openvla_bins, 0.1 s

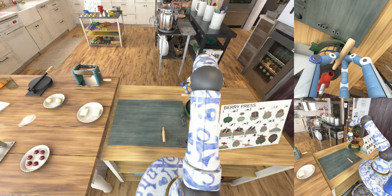R 288 -26 839, -1 68 73, 11 -73 68, 9, tips 0 -18 145, 6 8 143, -4 9 142. Base. Camera 796, 0 -68 -74

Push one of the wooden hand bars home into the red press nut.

130 126 129 128 131 131 33 128 128 128 128 128 128 128 128 128 128 128 128
